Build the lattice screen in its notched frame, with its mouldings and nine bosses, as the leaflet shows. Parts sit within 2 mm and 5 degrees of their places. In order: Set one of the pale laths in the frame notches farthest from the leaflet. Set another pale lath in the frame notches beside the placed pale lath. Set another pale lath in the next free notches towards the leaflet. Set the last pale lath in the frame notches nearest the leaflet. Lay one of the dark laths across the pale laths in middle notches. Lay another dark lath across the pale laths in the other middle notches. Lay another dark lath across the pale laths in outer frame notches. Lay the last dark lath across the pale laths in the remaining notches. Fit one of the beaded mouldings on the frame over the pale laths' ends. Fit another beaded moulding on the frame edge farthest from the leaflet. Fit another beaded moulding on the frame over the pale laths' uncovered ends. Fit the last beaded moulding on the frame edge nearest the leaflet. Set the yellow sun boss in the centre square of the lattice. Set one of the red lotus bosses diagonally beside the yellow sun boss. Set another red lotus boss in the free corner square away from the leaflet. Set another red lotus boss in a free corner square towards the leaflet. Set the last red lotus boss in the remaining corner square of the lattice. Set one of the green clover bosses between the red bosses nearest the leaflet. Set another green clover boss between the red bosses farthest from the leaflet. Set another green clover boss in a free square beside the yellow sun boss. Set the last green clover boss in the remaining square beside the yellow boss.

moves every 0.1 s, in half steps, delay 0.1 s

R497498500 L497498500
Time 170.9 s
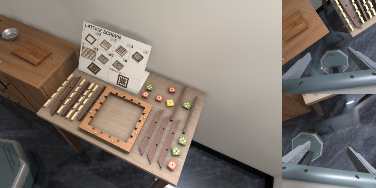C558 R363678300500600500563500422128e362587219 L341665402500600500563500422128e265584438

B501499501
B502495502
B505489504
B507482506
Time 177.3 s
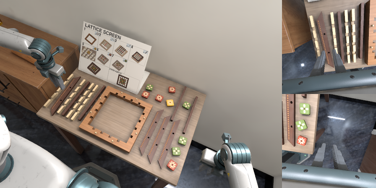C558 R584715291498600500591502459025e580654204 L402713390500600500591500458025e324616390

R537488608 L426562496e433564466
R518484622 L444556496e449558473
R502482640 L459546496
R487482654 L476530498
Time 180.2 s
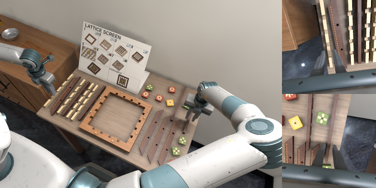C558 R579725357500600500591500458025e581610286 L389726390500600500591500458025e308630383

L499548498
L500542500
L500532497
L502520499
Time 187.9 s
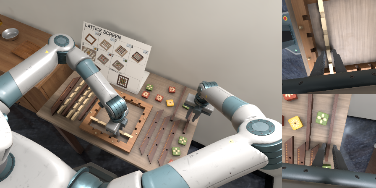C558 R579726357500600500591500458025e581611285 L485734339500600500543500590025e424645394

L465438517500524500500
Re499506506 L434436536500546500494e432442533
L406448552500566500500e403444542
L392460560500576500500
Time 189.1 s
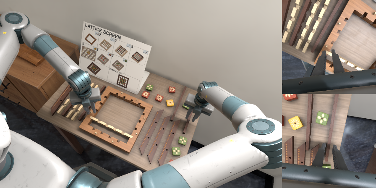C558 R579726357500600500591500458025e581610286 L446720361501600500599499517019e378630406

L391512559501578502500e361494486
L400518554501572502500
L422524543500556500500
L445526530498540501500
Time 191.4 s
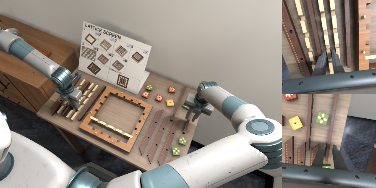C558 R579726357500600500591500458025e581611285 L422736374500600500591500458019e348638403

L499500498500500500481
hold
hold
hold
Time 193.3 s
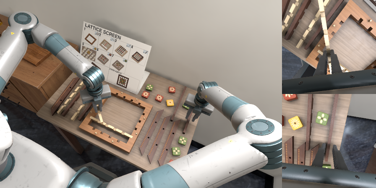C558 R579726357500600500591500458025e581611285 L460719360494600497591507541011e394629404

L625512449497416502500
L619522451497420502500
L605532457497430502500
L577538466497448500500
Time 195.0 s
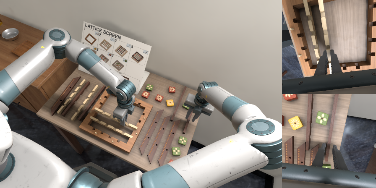C558 R579726357500600500591500458025e581610286 L490728349496599490542511590011e421639395

L498502507
L500502507
L502500506
L501502504
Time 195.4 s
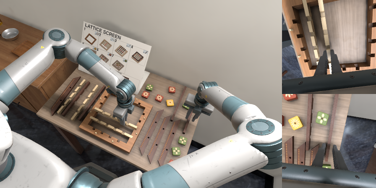C558 R579726357500600500591500458025e581610286 L490729350495599490542511590011e421640396

L500504503504500499500
L498510497509500495500
L497516492515500493500e517488492
L495520491517500492500e515492493
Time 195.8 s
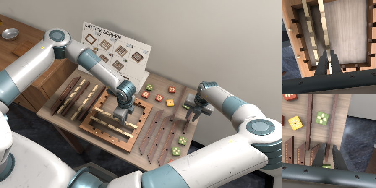C558 R579726357500600500591500458025e581610286 L490730350496600492542509590011e421640395

L497522492514500495500
L495516494508500497500
L496510495503500498514
hold
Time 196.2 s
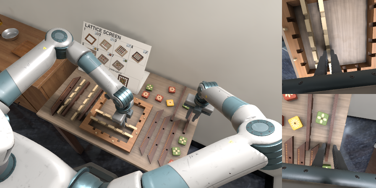C558 R579726357500600500591500458025e581611285 L490733349500600500542500591012e424639394

L497500500500500500500
hold
hold
hold
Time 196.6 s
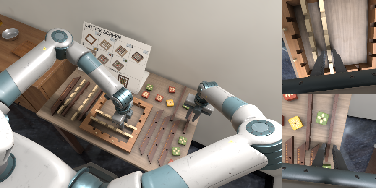C558 R579726357500600500591500458025e581611285 L490734349500600500542500591025e424639394

hold
L496476498
L490454503500504500500
L461438515500520500500
L427438526500540500496
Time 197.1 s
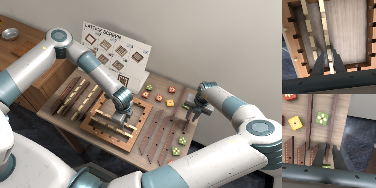C558 R579726357500600500591500458025e581611285 L490731349500600500542500591025e423637394

L395448538500558500500
L376460545500566500500e379462543
L368472549500570500500e371468539
L367480550500572500500e366472533
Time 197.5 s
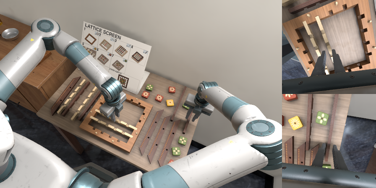C558 R579726357499600500591500458025e581611285 L477723354500600500564500577021e410630400

L367486550500572500500
L367488550498574501500
L367490550500574503500
L367494550501574502500
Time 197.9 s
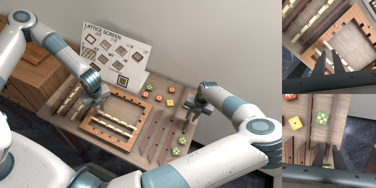C558 R579726357499600500591500458025e581610286 L456720362501600500588499547021e387626405

L365498551501574502500e347490494
L365502551500572500500e339492485
L367504550500574500500e342494475
L368508549500572500500e343502467
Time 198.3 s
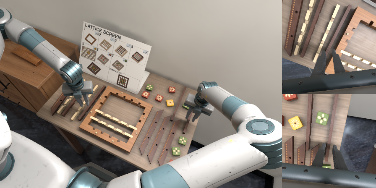C558 R579726357500600500591500458025e581610285 L436720371501600500600499509021e363625405

L376514545501568502500e358508463
L388522541500562503500e375514462
L415526530501548502500e413516469
L440528521501534502500
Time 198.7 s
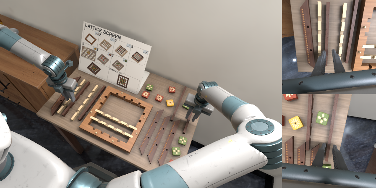C558 R579726357500600500591500458025e581611285 L416722378501600500596499472021e339626399

L467520510
hold
hold
hold
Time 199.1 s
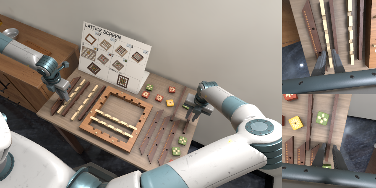C558 R579726357500600500591500458025e581611285 L409725381500600500591500458021e331628396

hold
L499516498
L499532498
L499546498
L499548498
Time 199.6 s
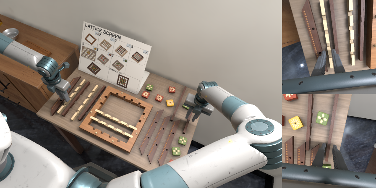C558 R579726357500600500591500458025e581611285 L409727381500600500591500458021e331629396

L499542498
L499534498500500500500
L499520498
hold
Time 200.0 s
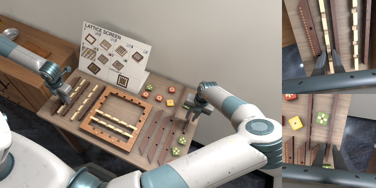C558 R579726357500600500591500458025e581611285 L409735381500600500591500458021e332633397

hold
L499500498500500500479
hold
hold
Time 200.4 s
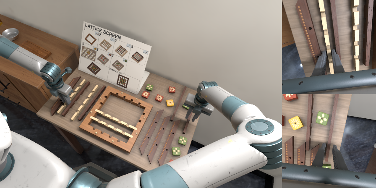C558 R579726357500600500591500458025e581611285 L409736381500600500591500458011e333634397

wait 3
L500474497
L506452495500496500500
L537430489499480498500e527458509
L573424479500462497500e566454523
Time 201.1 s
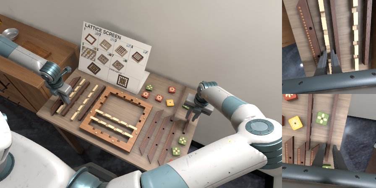C558 R579726357500600500591500458025e581611285 L409733381500600500591500458011e332633397

L608434473499444496500e604462533
L630446468499434496500e629474537
L640462465498430494500e640486534
L643470463500428493500e649492526
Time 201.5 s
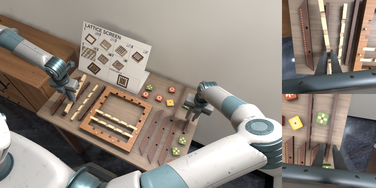C558 R579726357500600500591500458025e581611286 L422723378501600500598499482011e345627401

L642478461500426493500e653498518
L642482461501424494500e651502512
L643488463502424493500e652506504
L644492464502424493500e655510494
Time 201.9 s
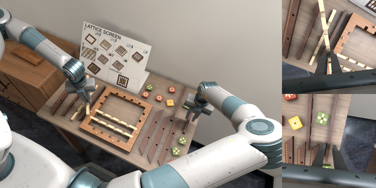C558 R579726357500600500591500458025e581610286 L445719372503600501598496521011e369625405

L644498464502424493500e651510487
L644500464502424493500
L642506464505424494500
L639512464505426494500
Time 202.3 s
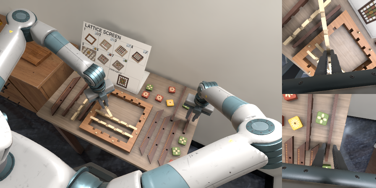C558 R579726357500600500591500458025e581610286 L468718367505600504581494558011e393626404

L631524467505432494500
L615534472504438495500
L583540479504456495500
L550540487503472498500
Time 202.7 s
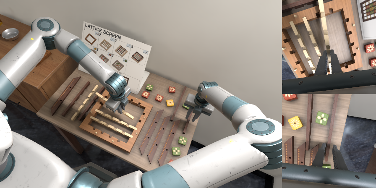C558 R579726357500600500591500458025e581610286 L489722362505600508553491584011e415631398

L521530494
L506516498502494499500
hold
hold
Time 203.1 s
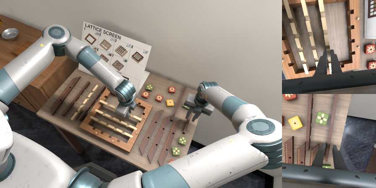C558 R579726357500600500591500458025e581610286 L496727361504599510542489590011e422635395

hold
L496504498
L496508498
L494508499
L494506499
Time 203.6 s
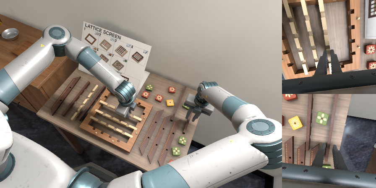C558 R579726357500600500591500458025e581610286 L496728360505599510542489590011e423636395

L493504500
L492504499
L490504497
L491504495
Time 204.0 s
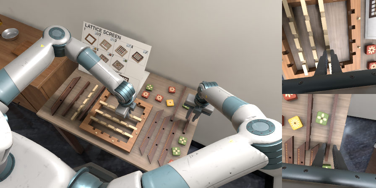C558 R579726357500600500591500458025e581610286 L496728360505599510542489590011e422636395

L491504492
L494502492498500501500
L495502491
L498504494496500501500
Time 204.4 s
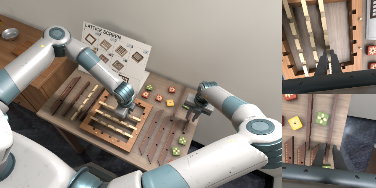C558 R579726357500600500591500458025e581610286 L495729360505599510542489590011e422636395

L502510499491500505500
L502514503485500507500
L502520506483498508500
L501522504486498505500
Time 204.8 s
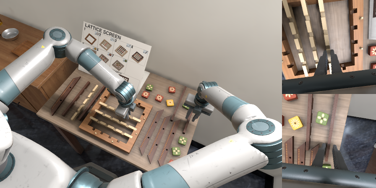C558 R579726357500600500591500458025e581610286 L495731360503600506542493590011e422638395

L500518503
L497510502497500502514
L497502502500500500500e502498499
Re499506506
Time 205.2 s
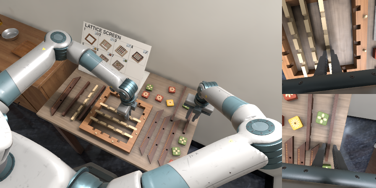C558 R579726357500600500591500458025e581610286 L495734360500600500542500591024e422642395

L497498500
hold
hold
hold
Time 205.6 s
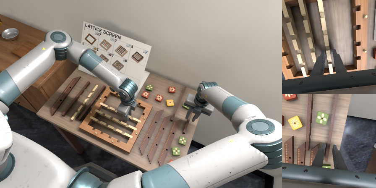C558 R579726357500600500591500458025e581610286 L495734360500600500542500591025e422642395

hold
L496476498
L492456499500504500500
L464438505500522500500
L430438511500546500500
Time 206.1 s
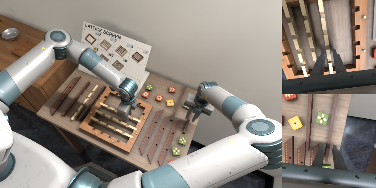C558 R579726357500600500591500458025e581610285 L495731360500600500542500591025e421640395

L401448516500566500500
L385460518500576500500e403462534
L379474517500580500500
L378482518498582501500
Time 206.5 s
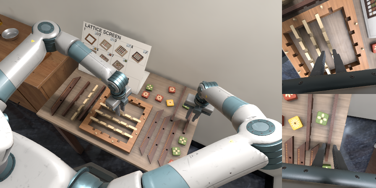C558 R579726357499600500591500458025e581610286 L483723362500600500566500575025e410633400

L379488517498582501500
L378492518500582503500
L378496518501582502500
L378498518501582502500
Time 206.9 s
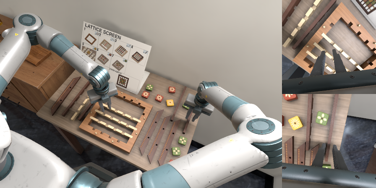C558 R579726357499600500591500458025e581610286 L464721366501600500592500539025e392630404

L378502518500582500500e380490504
L378506518498582501500
L382512518498578501500
L394516516501572502500
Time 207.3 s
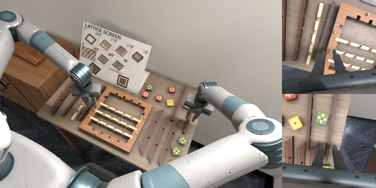C558 R579726357500600500591500458025e581610286 L446721369501600500600499495025e373629406

L416524512501556502500
L441526508501540502500
L465520504
L483510501500512500500
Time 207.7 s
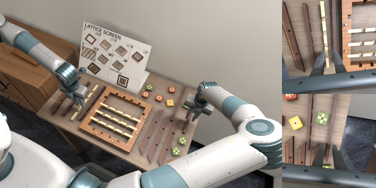C558 R579725357500600500591500458025e581611285 L431724371500600500593500462025e358630404

hold
hold
hold
hold
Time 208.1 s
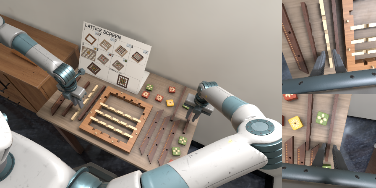C558 R579726357500600500591500458025e581611285 L429726371500600500590500457025e356631404

L499516498
L499532498e514516502
L499546498e512528503
L499548498
L498542497
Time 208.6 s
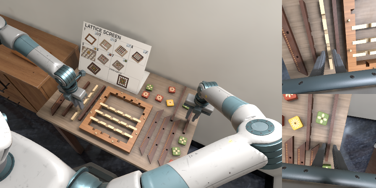C558 R579726357500600500591500458025e581610286 L429729371500600500590500457025e357633404

L499532498500500500500
L499520498
hold
hold
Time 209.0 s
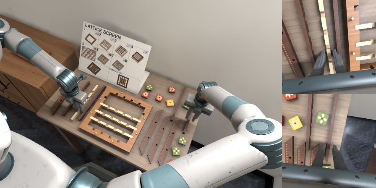C558 R579726357500600500591500458025e581610286 L429736371500600500590500457025e358637405

L497500500500500500475
hold
hold
hold
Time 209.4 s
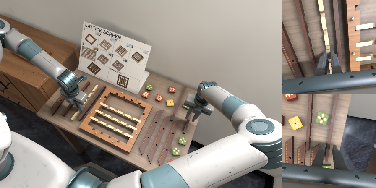C558 R579726357500600500591500458025e581610286 L429736371500600500590500457011e358638405

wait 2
L499476498500498500500
L506452498500494500500
L534430499501478502500
L567422499502456503500
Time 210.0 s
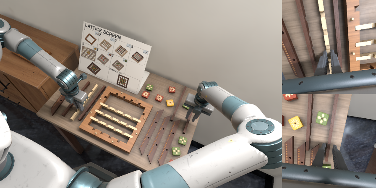C558 R579726357500600500591500458025e581610286 L429734371500600500591500458011e357636405

L600432499501436504500e610458506
L620446498501424504500
L629462497499418506500
L633472496501416504500
